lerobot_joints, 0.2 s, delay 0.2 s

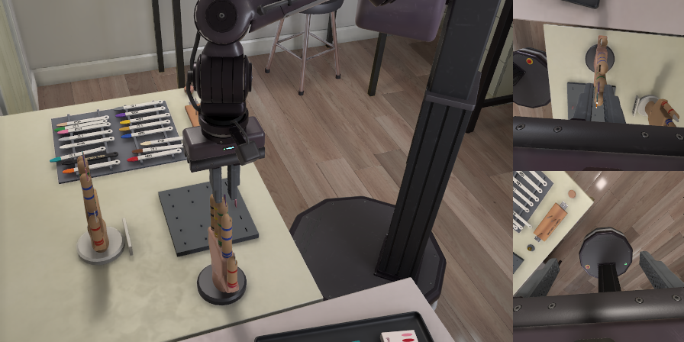R joints 155 -5 -135 97 -28 59 -161, 442 36 1143, 0 0 -100, 0 -100 0, 110. L joints 35 128 -63 92 -69 30 18, 184 674 1026, -1 0 -100, 76 65 -1, 13. Torso joints 738. Base. Camera -82 1253 1626, 26 -71 -66, -93 -37 3
{"right_j1.pos": 155.5, "right_j2.pos": -4.7, "right_j3.pos": -135.3, "right_j4.pos": 97.0, "right_j5.pos": -27.7, "right_j6.pos": 59.1, "right_j7.pos": -161.2, "right_grip.pos": 100, "left_j1.pos": 35.4, "left_j2.pos": 128.2, "left_j3.pos": -62.8, "left_j4.pos": 91.9, "left_j5.pos": -68.5, "left_j6.pos": 29.5, "left_j7.pos": 18.2, "left_grip.pos": 12, "t1.pos": 738.4, "forward.pos": 0.0, "left.pos": 0.0, "turn_left.pos": 0.0}

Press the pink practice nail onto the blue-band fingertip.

{"right_j1.pos": 155.5, "right_j2.pos": -4.6, "right_j3.pos": -135.4, "right_j4.pos": 96.9, "right_j5.pos": -27.7, "right_j6.pos": 59.1, "right_j7.pos": -161.2, "right_grip.pos": 100, "left_j1.pos": 35.4, "left_j2.pos": 130.3, "left_j3.pos": -59.8, "left_j4.pos": 94.4, "left_j5.pos": -70.9, "left_j6.pos": 30.4, "left_j7.pos": 19.3, "left_grip.pos": 12, "t1.pos": 738.4, "forward.pos": 0.1, "left.pos": 0.1, "turn_left.pos": 0.0}
